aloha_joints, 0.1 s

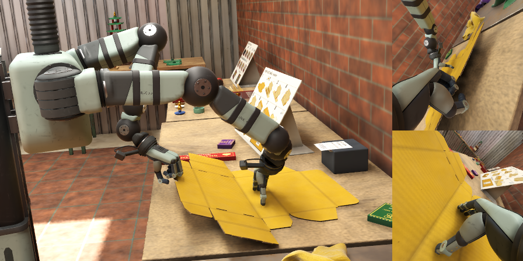R joints 93 4 -6 50 -54 -28 -46, 559 -101 13, -10 7 -99, 23 97 4, 81, tips 14 -11 102, 18 89 104, 5 90 105, -11 90 102. L joints 110 -3 40 136 27 65 -15, 332 -21 59, 17 -12 -98, -77 61 -21, 0, tips 14 -24 91, 17 -28 64, 5 -36 62, -9 -34 56. Torso joints 743. Base. Camera 56 -1273 537, 26 93 -25, 95 -29 -7
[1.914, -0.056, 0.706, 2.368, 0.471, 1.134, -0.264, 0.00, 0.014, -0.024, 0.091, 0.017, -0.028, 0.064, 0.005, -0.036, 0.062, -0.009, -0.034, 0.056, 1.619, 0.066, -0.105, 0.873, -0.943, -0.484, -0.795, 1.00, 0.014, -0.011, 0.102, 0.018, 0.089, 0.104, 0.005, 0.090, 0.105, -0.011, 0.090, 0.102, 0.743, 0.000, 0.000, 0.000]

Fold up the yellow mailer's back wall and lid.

[1.884, -0.140, 0.555, 2.309, 0.201, 1.168, -0.404, 0.00, 0.014, -0.024, 0.090, 0.017, -0.028, 0.064, 0.005, -0.036, 0.062, -0.009, -0.034, 0.056, 1.570, 0.068, -0.091, 0.829, -0.923, -0.515, -0.782, 0.91, 0.013, -0.005, 0.103, 0.018, 0.089, 0.104, 0.002, 0.081, 0.108, -0.011, 0.090, 0.102, 0.742, 0.000, 0.000, 0.000]
